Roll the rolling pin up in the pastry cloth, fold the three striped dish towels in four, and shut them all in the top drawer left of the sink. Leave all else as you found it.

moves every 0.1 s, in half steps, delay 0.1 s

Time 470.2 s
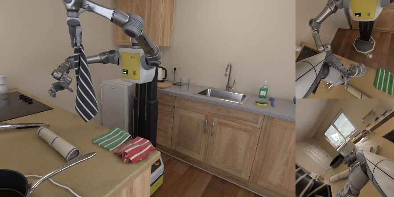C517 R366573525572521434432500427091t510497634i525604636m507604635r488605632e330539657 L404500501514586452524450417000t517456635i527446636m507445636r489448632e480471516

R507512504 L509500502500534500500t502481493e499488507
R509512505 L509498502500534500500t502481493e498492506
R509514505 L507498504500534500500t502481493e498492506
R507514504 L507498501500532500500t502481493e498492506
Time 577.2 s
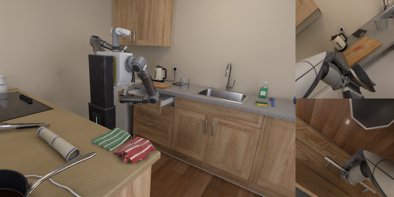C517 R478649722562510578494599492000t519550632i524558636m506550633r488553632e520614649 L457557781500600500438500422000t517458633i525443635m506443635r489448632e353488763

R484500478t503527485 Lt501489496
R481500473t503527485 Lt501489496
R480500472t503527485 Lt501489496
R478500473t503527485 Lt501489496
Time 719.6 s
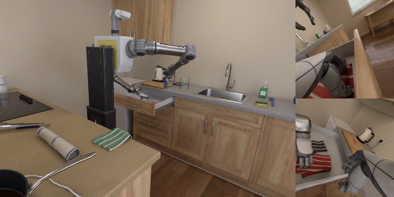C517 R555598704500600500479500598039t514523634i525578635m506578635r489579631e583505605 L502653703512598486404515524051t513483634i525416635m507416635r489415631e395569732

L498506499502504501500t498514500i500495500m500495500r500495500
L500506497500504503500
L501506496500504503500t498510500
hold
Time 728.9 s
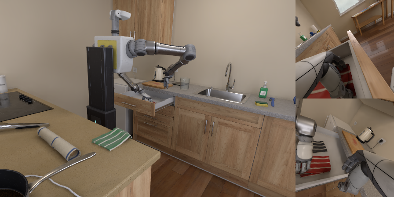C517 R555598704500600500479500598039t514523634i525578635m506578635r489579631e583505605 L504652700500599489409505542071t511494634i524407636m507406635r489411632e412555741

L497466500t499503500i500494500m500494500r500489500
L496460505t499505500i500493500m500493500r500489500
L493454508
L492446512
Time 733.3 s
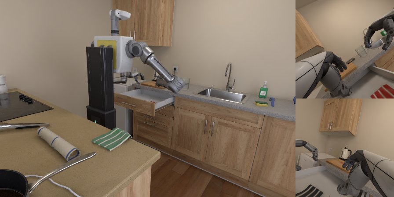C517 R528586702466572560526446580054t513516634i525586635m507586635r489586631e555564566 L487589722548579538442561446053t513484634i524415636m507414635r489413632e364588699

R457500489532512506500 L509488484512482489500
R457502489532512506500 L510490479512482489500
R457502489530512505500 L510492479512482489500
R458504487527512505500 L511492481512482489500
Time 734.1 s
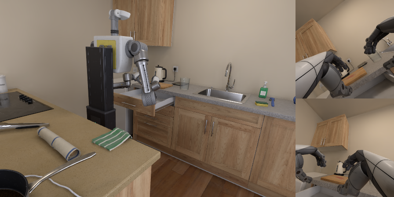C517 R516585700472546584539425554054t513516634i525586635m507586635r489586631e506591560 L491585717547567557461574446053t513484634i524415636m507414635r489413632e374595682

hold
hold
hold
R497498497
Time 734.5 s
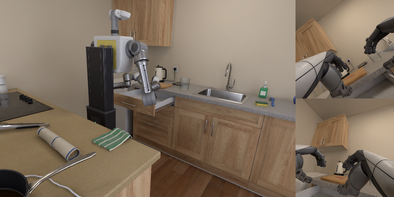C517 R516585700472546584539426554054t513516634i525586635m507586635r489586631e507591560 L491585717547567557461574446053t513484634i524415636m507414635r489413632e374595682

L498500499
hold
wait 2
B501499499
R498498499 B503498494
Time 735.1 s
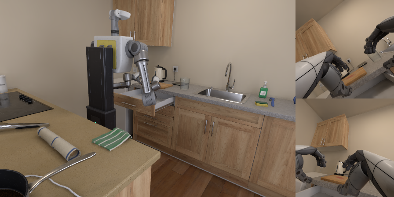C517 R516585699472546584539426554054t513516634i525586635m507586635r489586631e506591560 L491585717547567557461574446053t513484634i524415636m507414635r489413632e374595682

B506495488
B509492481
B512489474
B516486467
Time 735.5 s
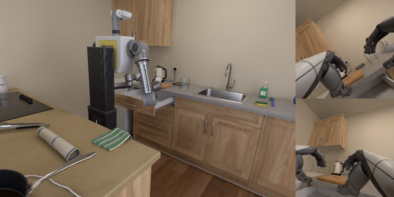C517 R523585696475546585541426553054t513516634i525586635m507586635r489586631e508591558 L499585715550567555459574447053t513484634i524415636m507414635r489413632e379595685

B519483462
B521481456
B524478450
B526476444
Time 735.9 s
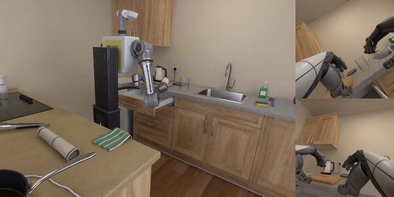C517 R544585686486546587547426547054t513516634i525586635m507586635r489586631e511591551 L522586708556567549453574453053t513484634i524415636m507414635r489413632e398595692

B529473439
B531471435
B532469431
B534467427
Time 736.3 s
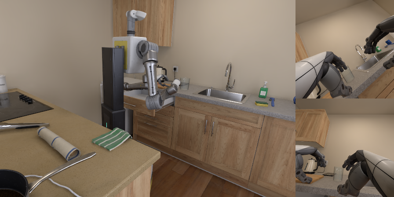C517 R572585666502546589555426538054t513516634i525586635m507586635r489586631e515591540 L555585691564567538445574462053t513484634i524415636m507414635r489413632e428595698

B536466423
B537465421
B537463419
B539462416
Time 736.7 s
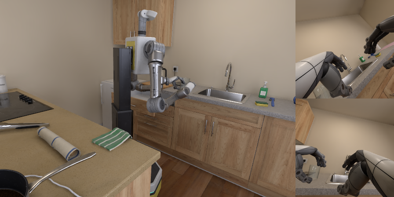C517 R602585634522546586562426524054t513516634i525586635m507586635r489586631e517591524 L591585662571567522437574476053t513484634i524415636m507414635r489413632e468596698

B539462415
B539461414
B540460413
B540461414
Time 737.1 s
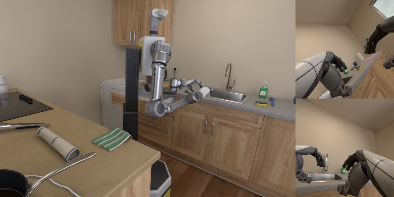C517 R625585592543546577566426508054t513516634i525586635m507586635r489586631e515591507 L622586622574567503433574493053t513484634i524415636m507414635r489413632e512596688

B540462415
B538463416
B538463418
B537464420
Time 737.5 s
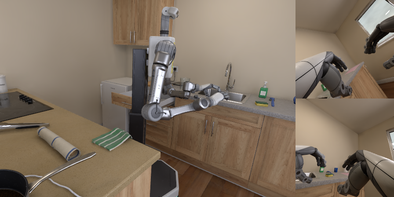C517 R637586545561546564566426491054t513516634i525586635m507586635r489586631e509591491 L641586575573567484434574510053t513484634i524415636m507414635r489413632e552596667

B536465423
B534467426
B533469430
B531471434
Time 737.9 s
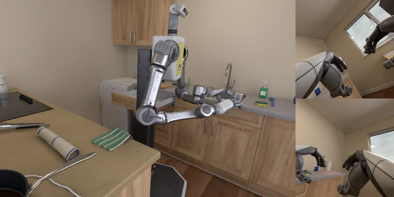C517 R637586502574546548562426476054t513516634i525586635m507586635r489586631e500591477 L648586530567567468438574524053t513484634i524415636m507414635r489413632e582596639

B529473439
B526475444
B524478449
B522480454
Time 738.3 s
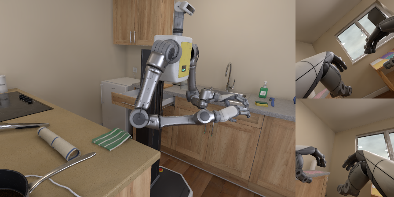C517 R630586469582546535557426465054t513516634i525586635m507586635r489586631e491591469 L646586495561567457443574535053t513484634i524415636m507414635r489413632e601596613

B519483461
B516486467
B513488473
B510491479
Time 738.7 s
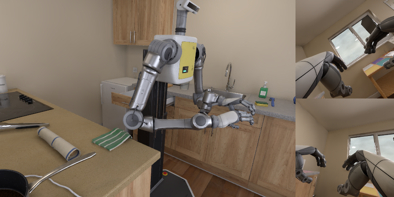C517 R623586448585546525553426459054t513516634i525586635m507586635r489586631e484591464 L642585473555567450447574541053t513484634i524415636m507414635r489413632e611596593

B506494486
B503497493
B501500497
B499501494
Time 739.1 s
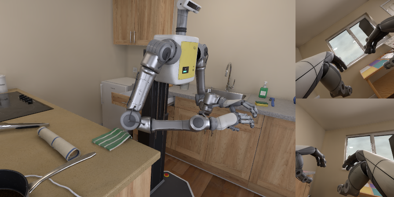C517 R620585442586546522551426457054t513516634i525586635m507586635r489586631e481591463 L639585466554567448449574543053t513484634i524415636m507414635r489413632e614596586

B497502487
B496503479
B495504473
B494505466
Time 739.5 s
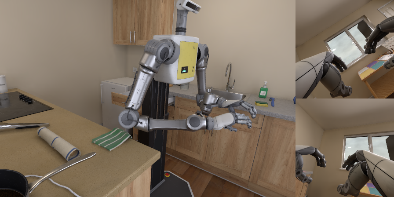C517 R615585441587546518549426455054t513516634i525586635m507586635r489586631e478591466 L636585463551567446451574546053t513484634i524415636m507414635r489413632e615595584

B493506460
B492506454
B491507448
B491508443
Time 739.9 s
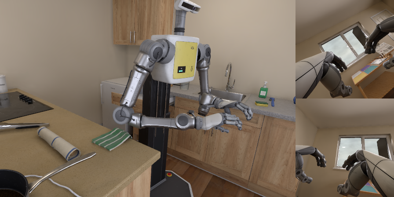C517 R602585436588546507543426449054t513516634i525586635m507586635r489586631e470591477 L625585456544567440457574551053t513484634i524415636m507414635r489413632e620596579

B490509437
B489510433
B488511429
B487511425
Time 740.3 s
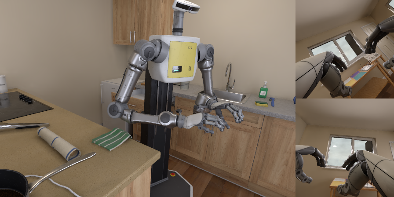C517 R580585432588546490533426442054t513516634i525586635m507586635r489586631e459591497 L607585447532567433468574559053t513484634i524415636m507414635r489413632e625596569

B487511421
B486512419
B486512417
B486513416
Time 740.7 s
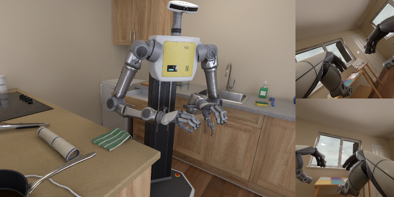C517 R553585433583546470518426436054t513516634i525586635m507586635r489586631e451591524 L582585441515567427482574565053t513484634i524415636m507414635r489413632e629596556

B486513415
B486513414
B486512414
B486512415
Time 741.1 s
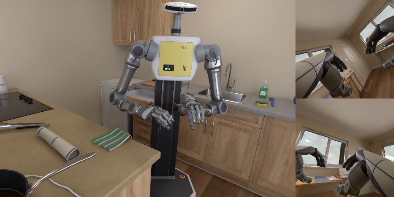C517 R525585441573546449501426433054t513516634i525586635m507586635r489586631e449591555 L556585442496567426499574567053t513484634i524415636m507414635r489413632e630596542

B486512417
B486512419
B487512421
B487512424
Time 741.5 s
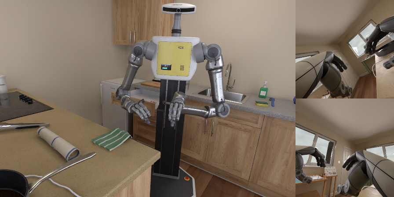C517 R501585456558546433485426435054t513516634i525586635m507586635r489586631e455591585 L530585449478567429516574565053t513484634i524415636m507414635r489413632e627596527

B488511427
B489510431
B489509436
B490508441
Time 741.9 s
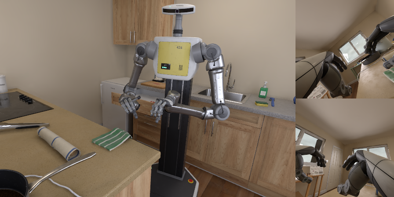C517 R484585473543546422471426440054t513516634i525586635m507586635r489586631e467591610 L511585460463567435529574560053t513484634i524415636m507414635r489413632e621596515

B491508446
B492507451
B492506457
B494505464
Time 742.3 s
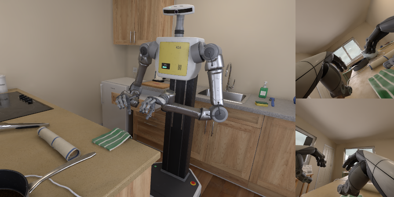C517 R473585488530546417462426445054t513516634i525586635m507586635r489586631e479591626 L498585470454567442538574555053t513484634i524415636m507414635r489413632e616596508

B495504470
B496503477
B497502484
B498501491
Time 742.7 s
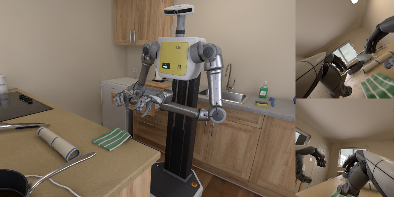C517 R469585496523546414458426448054t513516634i525586635m507586635r489586631e487591634 L492585477449567446543574552053t513484634i524415636m507414635r489413632e612596504

hold
hold
hold
R500530506495498503500 L495530512495498503500
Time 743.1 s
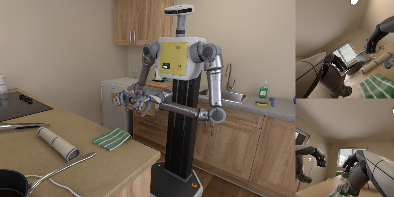C517 R468585497522546414457426449054t513516634i525586635m507586635r489586631e488591636 L492585478448567447543574551053t513484634i524415636m507414635r489413632e611595503

R499560510489498509500 L490560521489498509500
R498572511488498511500 L488570524487498512500e496502505
R499568510488496511500 L487566521488498511500e487500497
R498562506487496509500 L487562515489498509500
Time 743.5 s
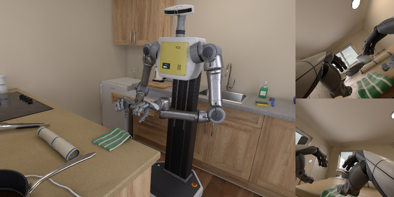C517 R468597499521541411463419454054t513516634i525586635m507586635r489586631e494592635 L489597481445559440537581546053t513484634i524415636m507414635r489413632e612596505

R496558505489496509500 L488560511489498509500
R496554502492498506500 L491558508492498506500
R497550500495500503500 L492556506495500503500
R497548497496500505500 L493554505495500503500
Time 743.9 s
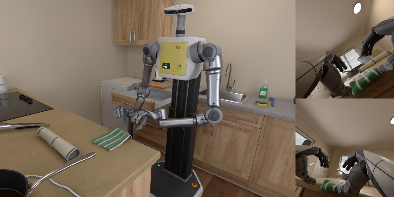C517 R466609499520535409468414460054t513516634i525586635m507586635r489586631e497594630 L486610483443551435531586541053t513484634i524415636m507414635r489413632e608596505

R495542496496500505500 L493548502495500503500
R494530492497500503500 L493536499497500503500
R495518490497500503500 L493520496499502502500
R494508489 L492510493
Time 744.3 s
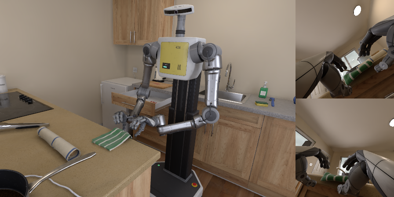C517 R465617498519533407471412463054t513516634i525586635m507586635r489586631e497596625 L484619483442547434529588538053t513484634i524415636m507414635r489413632e603597504

R493500486 L492504491500500500500
R493498483 L491500487
R491498479 L489498482
R491498474 L486498480
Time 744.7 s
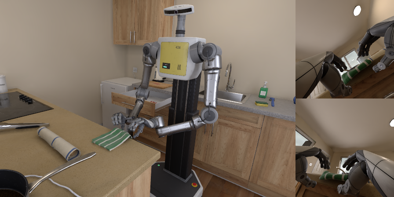C517 R463618495519533407471412463054t513516634i525586635m507586635r489586631e496596621 L482620480442547434529588537053t513484634i524415636m507414635r489413632e601596503

R491498471 L483500477
R489498470 L481500476
R489498470 L483498477
R494498482 L491498487
